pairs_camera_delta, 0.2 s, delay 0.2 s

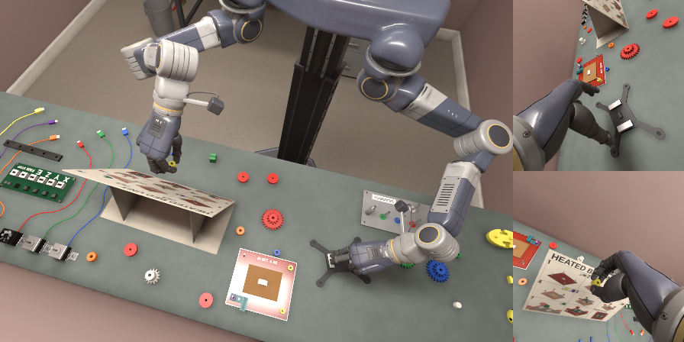R -199 -17 655, -4 46 88, -48 77 -42, 8, tips 15 34 124, 24 56 125, 6 58 125, -10 43 56, -22 42 51. L 277 248 794, -3 47 88, 100 -5 6, 96, tips 15 11 124, 24 -103 125, 6 -105 125, -10 -40 66, -22 -39 59. Base. Camera 921, 3 -47 -88

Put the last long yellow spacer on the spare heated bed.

R: position x=+85 y=+66 z=-32 rotation rx=-0.3 ry=+0.1 rz=-0.1 grip=-8 thumb thumb_x=+0 thumb_y=+7 thumb_z=-2 index index_x=-1 index_y=-3 index_z=-1 middle middle_x=+0 middle_y=-5 middle_z=-2 ring ring_x=+0 ring_y=+0 ring_z=+0 little little_x=+1 little_y=+0 little_z=+0 | L: position x=+0 y=+0 z=+0 thumb thumb_x=+0 thumb_y=+0 thumb_z=+0 index index_x=+0 index_y=-1 index_z=+0 middle middle_x=+0 middle_y=+0 middle_z=+0 ring ring_x=+0 ring_y=+0 ring_z=+0 little little_x=+0 little_y=+0 little_z=+0 | base forward=+0 left=+0 turn_left=+0.0
